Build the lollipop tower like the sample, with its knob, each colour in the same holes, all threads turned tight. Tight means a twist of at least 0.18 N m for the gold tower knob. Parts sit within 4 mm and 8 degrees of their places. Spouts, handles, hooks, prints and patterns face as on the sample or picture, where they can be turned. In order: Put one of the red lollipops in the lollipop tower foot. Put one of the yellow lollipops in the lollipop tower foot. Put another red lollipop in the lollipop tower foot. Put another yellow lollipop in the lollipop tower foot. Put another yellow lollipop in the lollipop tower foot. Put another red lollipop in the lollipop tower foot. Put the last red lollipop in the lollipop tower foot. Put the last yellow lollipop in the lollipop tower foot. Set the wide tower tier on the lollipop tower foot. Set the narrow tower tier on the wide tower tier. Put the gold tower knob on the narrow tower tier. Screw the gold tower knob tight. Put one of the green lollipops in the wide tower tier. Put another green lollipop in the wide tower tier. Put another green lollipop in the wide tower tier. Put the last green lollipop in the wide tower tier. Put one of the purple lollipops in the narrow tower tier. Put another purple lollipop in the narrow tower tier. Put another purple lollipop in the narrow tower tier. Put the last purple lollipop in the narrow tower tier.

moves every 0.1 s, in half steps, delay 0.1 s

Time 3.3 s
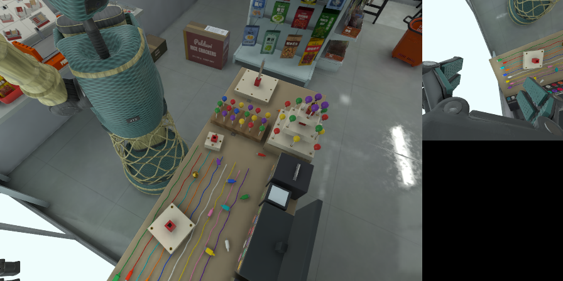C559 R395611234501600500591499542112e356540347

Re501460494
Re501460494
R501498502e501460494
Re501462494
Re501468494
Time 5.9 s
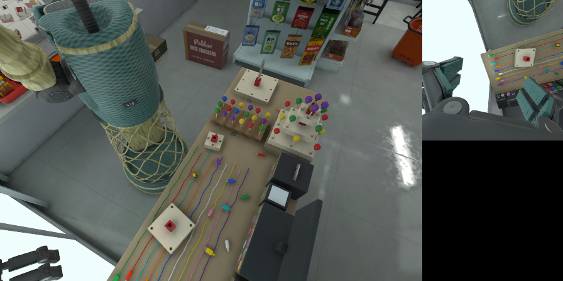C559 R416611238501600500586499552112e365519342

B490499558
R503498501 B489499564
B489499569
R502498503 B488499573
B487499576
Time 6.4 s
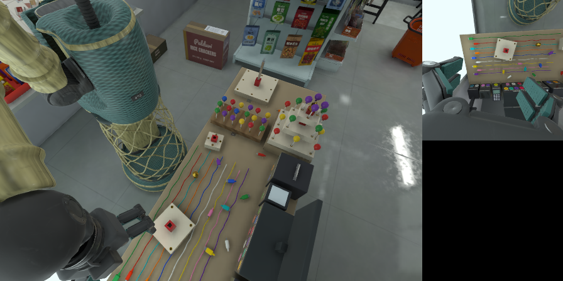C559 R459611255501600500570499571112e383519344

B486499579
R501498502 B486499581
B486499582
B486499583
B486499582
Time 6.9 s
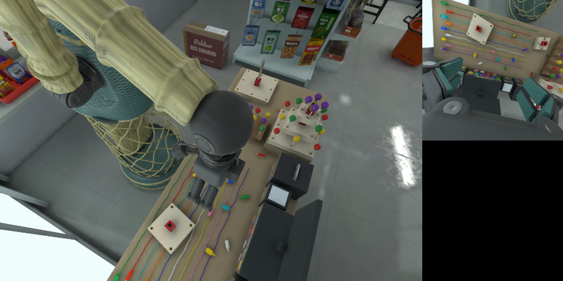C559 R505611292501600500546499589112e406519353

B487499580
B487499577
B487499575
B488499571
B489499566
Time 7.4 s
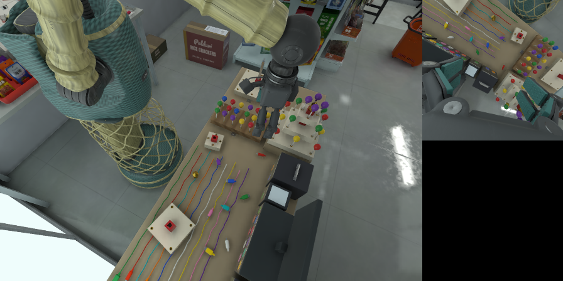C559 R537611339501600501518499598112e425519368

B490499560
R499500498 B491499554
B492499547
R498498497 B493499540
B494499533
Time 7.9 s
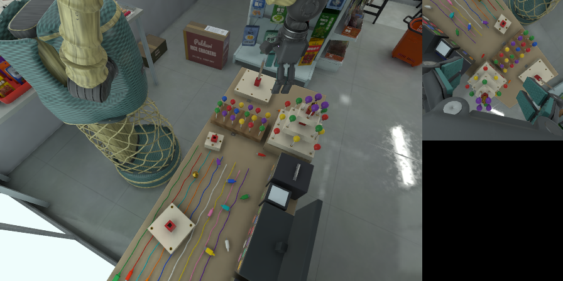C559 R551611376501600501497499600112e436519383

B496499525
B497500516
R499500498 B499500508
R498500497
hold
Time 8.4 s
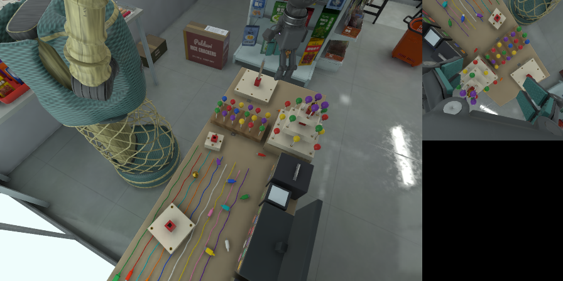C559 R553611388501600501490499599112e438519388

hold
hold
hold
hold
R498512501500502500460
R498528501500506500460
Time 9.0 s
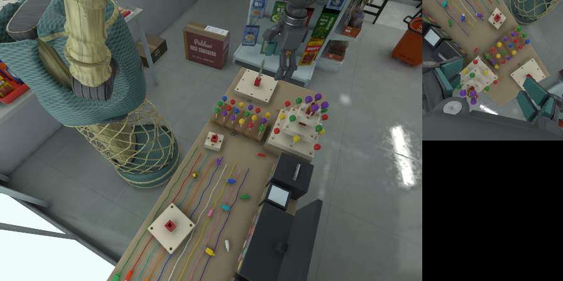C559 R553611388501600501490499599112e438519388

R496552500500512500460
R493574500500516500460
R493588500500520500464
R491596501500522500500
R491600501500522500500
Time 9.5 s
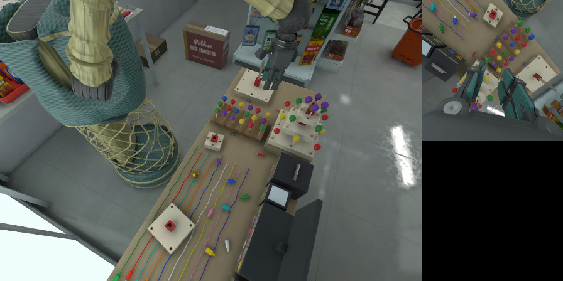C559 R552630388500600501504499600035e443520391

R491600501500522500500
R491600501500522500500
R491598501499522498500
R491598501499522498500
R491598501500522500500
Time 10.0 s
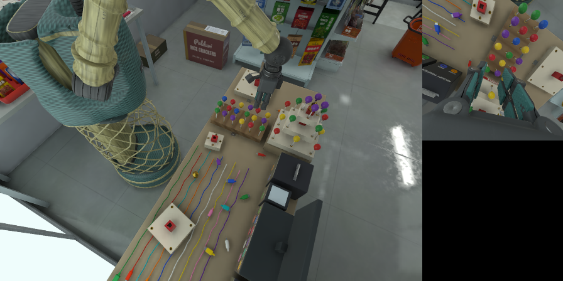C559 R550657388501600501525499597035e453526396

R493596500500522500500
R493592500500520500500
R493574500500516500500
R493558500499512498500
R496538500501508497500
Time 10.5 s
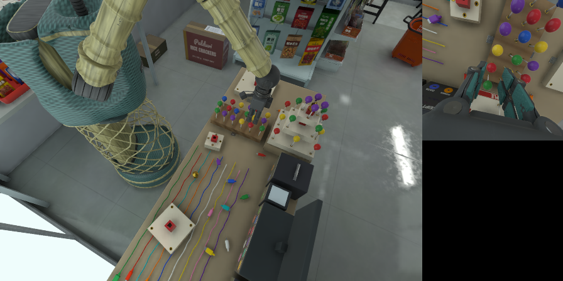C559 R548681388500600501542499591035e466535399

R498522501
R500512500500500500500
R500506500
hold
hold
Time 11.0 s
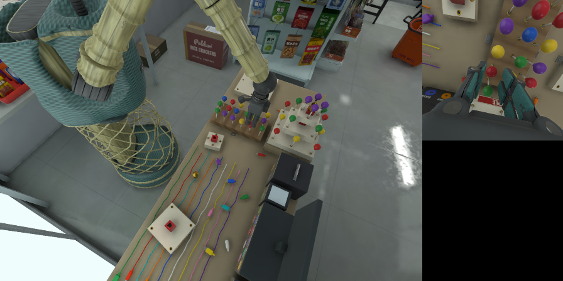C559 R548686388501600501545499590035e469538399

hold
hold
R500510500
R499520498
R499528498
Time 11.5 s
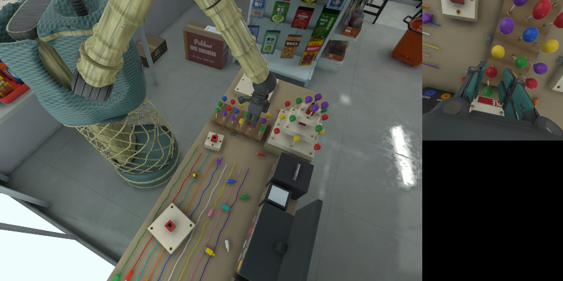C559 R548688388501600501544499590035e470538399

R500530500
R500526500
R500518500
R500508500
R498504501
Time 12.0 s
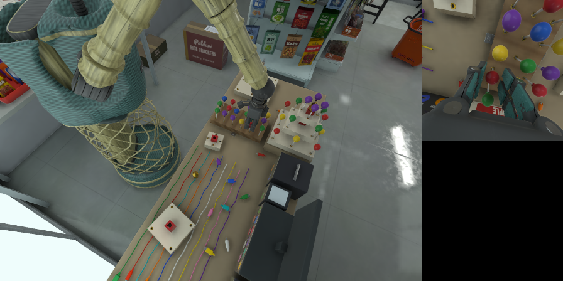C559 R548694387501600501544499590035e474542399

R498502501500500500485
hold
hold
hold
R500496500
R500486500
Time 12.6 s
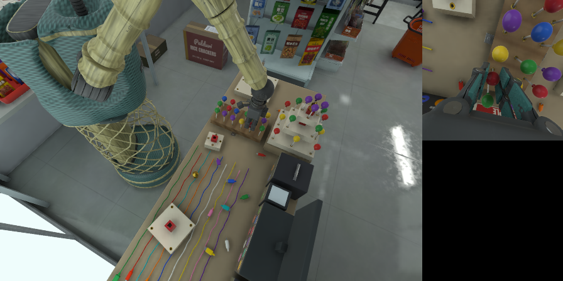C559 R548695387501600501544499590023e474542398

R500470500
R498448501
R499430503
R500418512
R502416522498500501500
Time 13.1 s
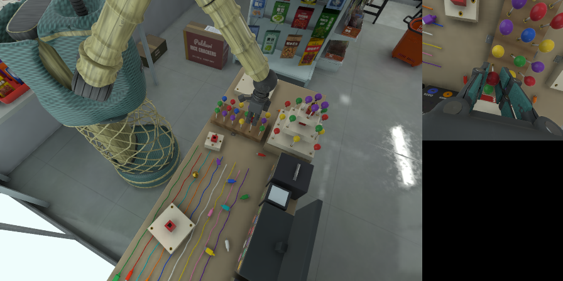C559 R548682388501600501545499590023e468537399

R503426527
R503440527
R503458527
R502472529
R501484539
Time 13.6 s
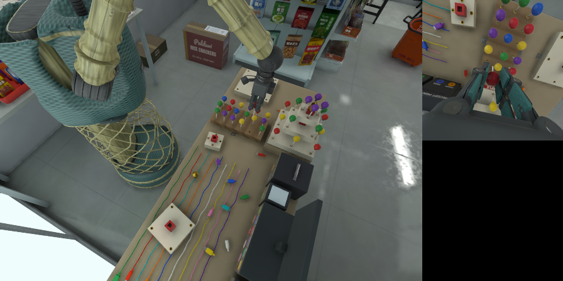C559 R548665395501600500545500590023e458530405

R501490554
R500496575501500502500
R501498592
R499500600
R497502596
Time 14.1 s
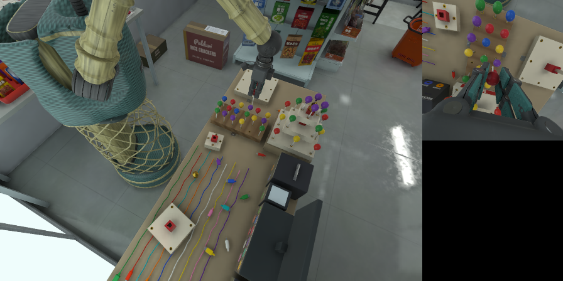C559 R549664414500600500544500590023e456530416

R496508592501500502500
R497514589e504514540
R497520594e510514524
R498522598e517514508
R500522602500500500500e523518502
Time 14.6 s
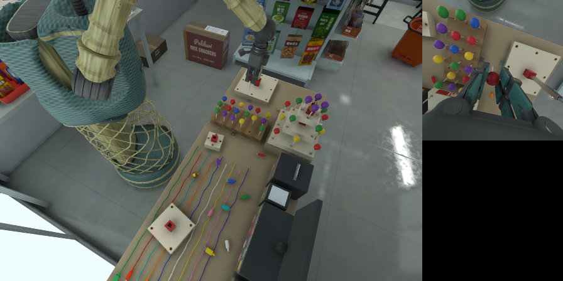C559 R548667440499600500544501590023e456534428

R500522602e525522506
R503524602501500502500e530526507
R506524603e531530519
R509524601e536534520
R514524602e542540514
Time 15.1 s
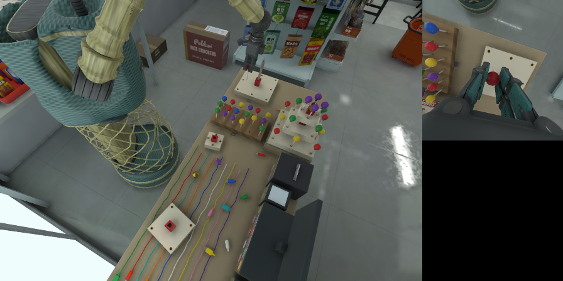C559 R549674468497600500545501590023e463540432

R521524600e546546513
R525524596501500502500e549552514
R526522590e552556507
R526522583e548556508
R523522563e540550508
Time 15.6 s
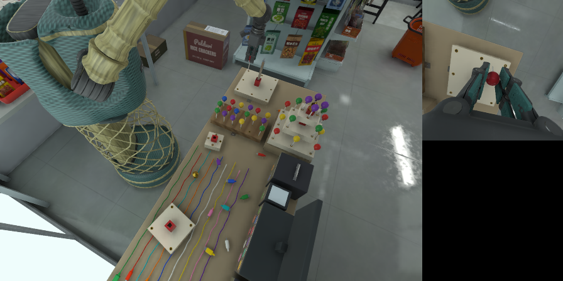C559 R555680494496600499544502590023e475553436

R518520543e533540500
R508520524e522526498
R501518506
R498512501
R499506498
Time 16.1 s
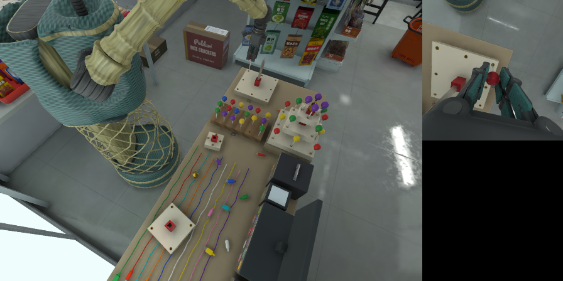C559 R558685502496600500544502590023e483563437

R499504498
R500502500
hold
hold
hold
R499502498
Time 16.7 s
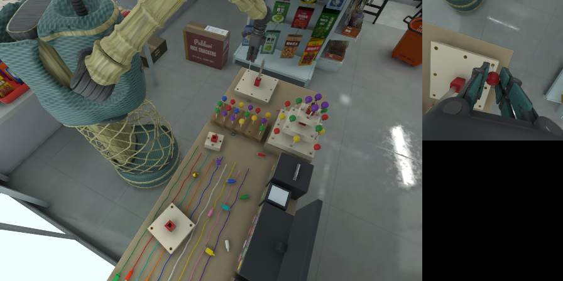C559 R558686502496600500544501590023e483563438

R497506499501502502500
R498510501502502503500
R498510501
R500510500
R500510500
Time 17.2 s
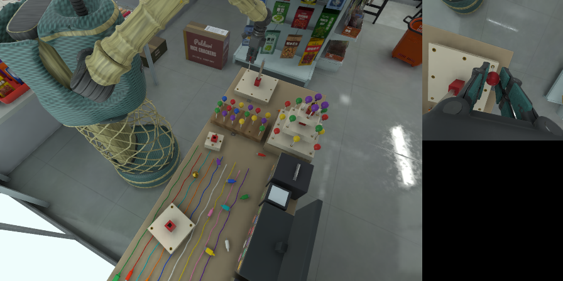C559 R558688502495600501545501589023e484564437

R500510500
R500510500
R500510500
R497510499
R497510499
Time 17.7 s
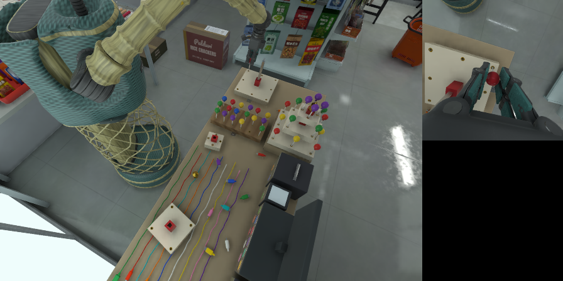C559 R558691502495600501545501589023e485566438

R497510499
R497510499
R497510499
R498510501
R500510500
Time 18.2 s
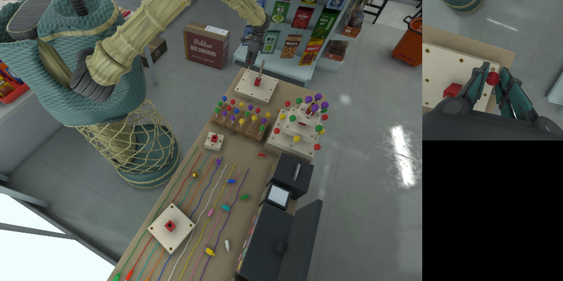C559 R558694502495600501545501589023e485567438

R500508500
hold
hold
R500500500
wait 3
R500500500500500500511
hold
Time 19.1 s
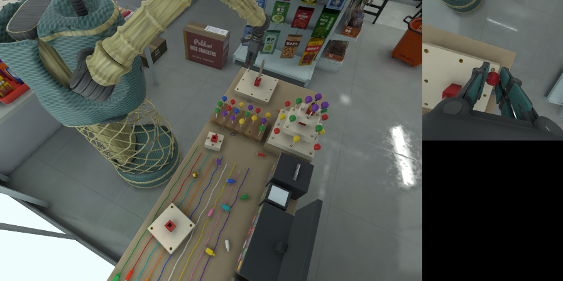C559 R558695502495600501545501589023e486567439

hold
hold
R500496500
R500486500
R499476498
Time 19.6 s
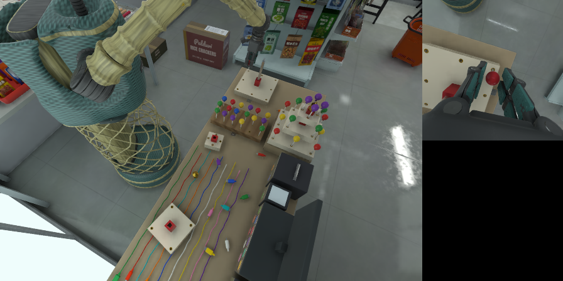C559 R558694502495600501545501589035e486567438

R497464495
R491460486
R485464469
R480474456
R478482450499500498500
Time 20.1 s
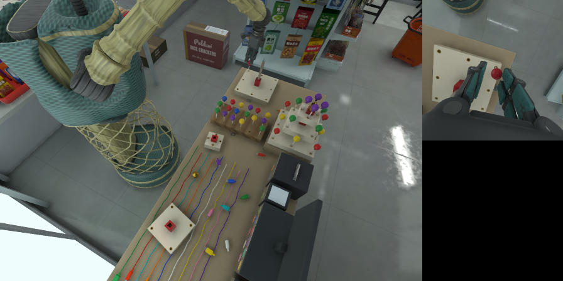C559 R556686499495600501545501589035e482561435

R474490443
R469494428
R465496414e482458441
R464498405499500498500e482458433
R466498401e478460436
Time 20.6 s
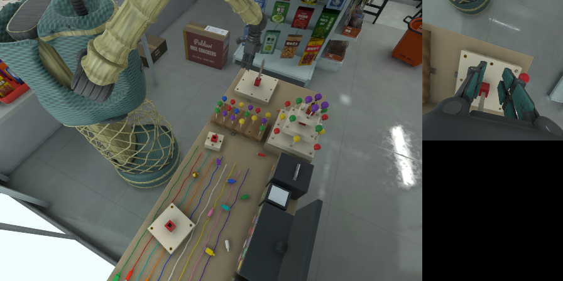C559 R548683481497600501545501589035e477549424

R470498400
R477498399500500500500
R483498397499498498500
R486498395
R488498399499500498500
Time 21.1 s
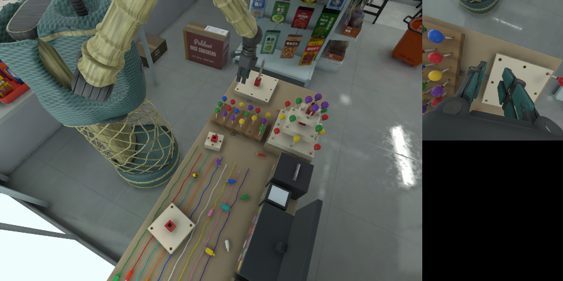C559 R541683453499600501545500589035e471540406

R493498398e488486432
R497498401e490490431
R499502408e492494442
R500502429499500498500e492496458
R500504451e495498473
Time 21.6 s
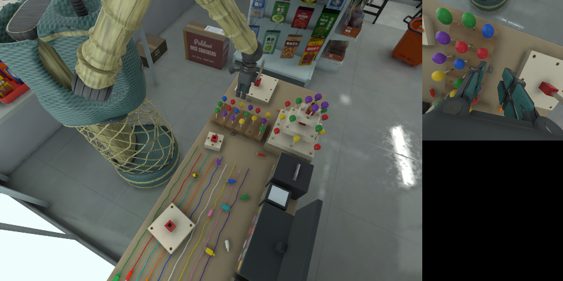C559 R539683426499600501545499589035e467537388

R500510477e504502491
R500514493e508506502
R500512500e506504506
Re503502505
R498500501
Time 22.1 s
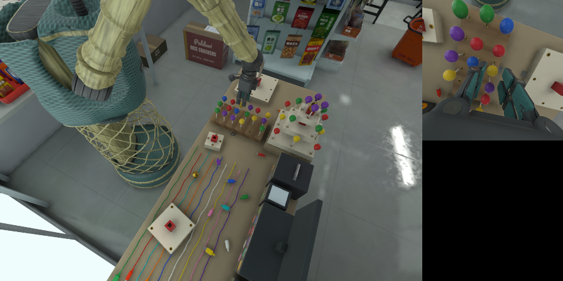C559 R539686419500600501545499590035e468537384

hold
hold
hold
R500510500
R500520500
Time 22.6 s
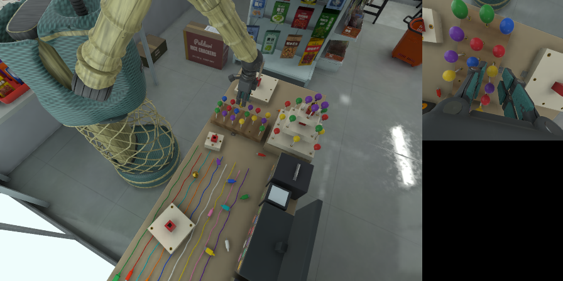C559 R539686419500600501545499590035e468537384

R501530502
R500534500
R500528500
R498520501
R498512501
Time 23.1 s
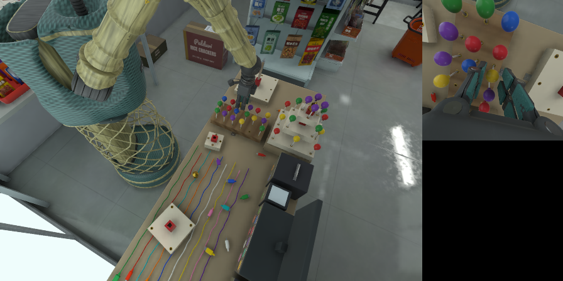C559 R539693419500600501545499590035e472541386

hold
R500500500
R500500500499500498486
hold
hold
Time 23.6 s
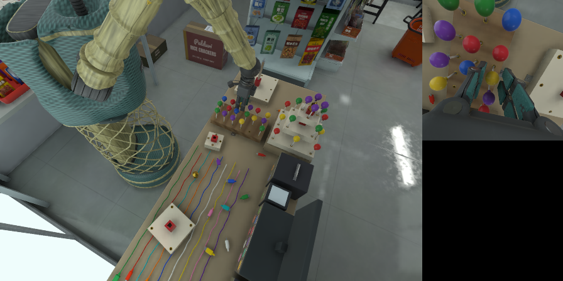C559 R539695419501600500545499589034e473541388

hold
R500498500
R500486500500500500495
R498470501
R498448501e471478480
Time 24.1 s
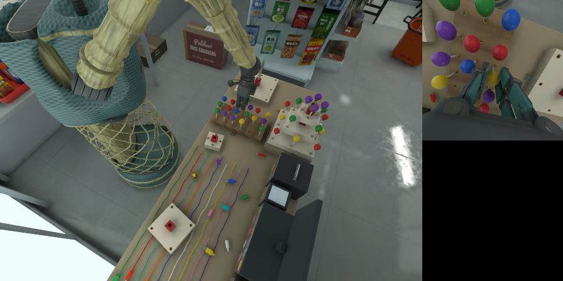C559 R539693419501600500545499589024e472541388

R501436506
R512448537
R519468575498500501500
R520480599
R514480605e505504565
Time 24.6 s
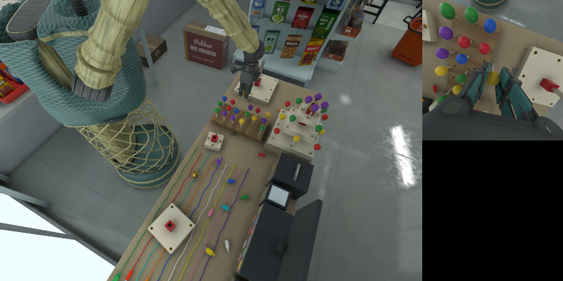C559 R542680430500600499545500590024e467536390

R503478602499500498500e500502564
R498478603
R497480608
R498480605500500500500
R502480593
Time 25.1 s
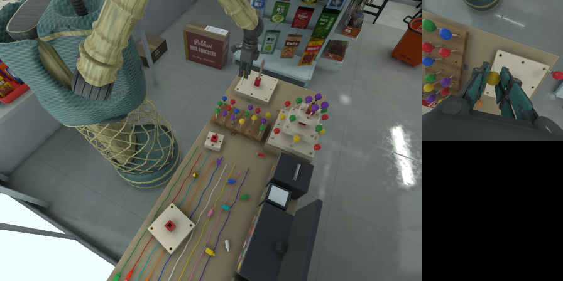C559 R543675458501600498545501589024e467537409

R507482583499500498500e500512549
R514486571
R519488561
R526488552
R531488546
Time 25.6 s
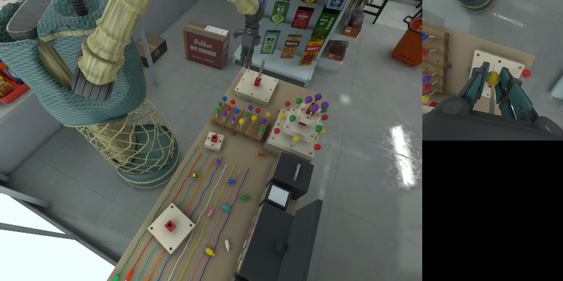C559 R546671479501600497545502589024e467540423

R542488540500500500500
R551488536499500498500
R557490530
R555492524
R551500517
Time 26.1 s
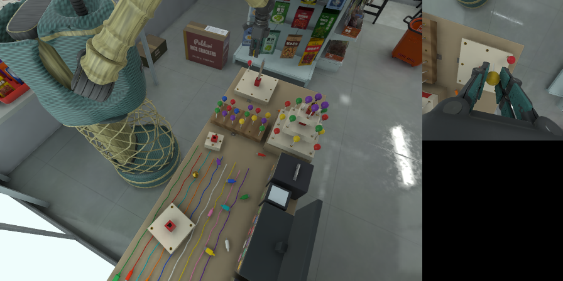C559 R559667489501600496545503589024e473548430

R545508512499500498500
R539518509e529536508
R538528507
R541544505
R542556507
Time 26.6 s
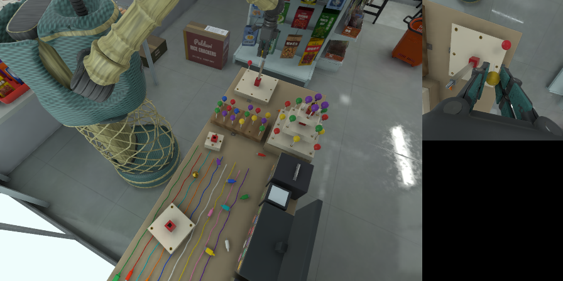C559 R571672491502600496545503589024e481558433

R535556506
R527546505
R513534501
R504524500
R500514500
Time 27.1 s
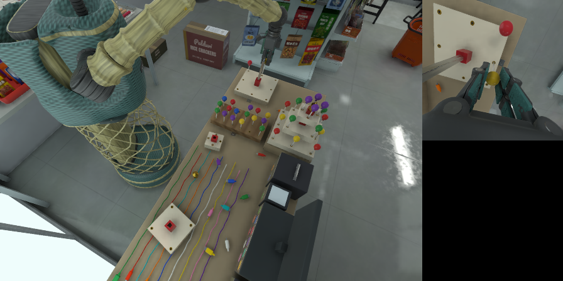C559 R578685492502600496545503589024e489570436

R500506500
R500502500
hold
hold
R498500501
R498502501
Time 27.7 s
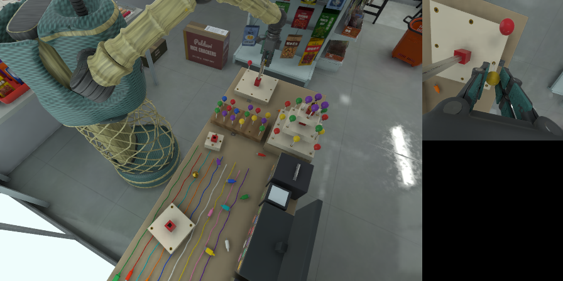C559 R578686492502600496545503589024e489571437

R500506500499500498500
R499510498
R497512499
R500510500
R500510500
